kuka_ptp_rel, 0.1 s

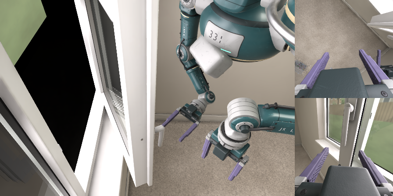R joints -1 4 -80 57 -94 -77 126, 272 -27 1210, 99 4 -9, 4 -100 3, 80. L joints 79 48 -82 102 83 -91 53, 350 200 1371, 0 0 -100, 0 -100 0, 80. Torso joints 1008. Camera 695 278 1974, -46 -49 -74, -73 68 0

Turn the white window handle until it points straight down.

END
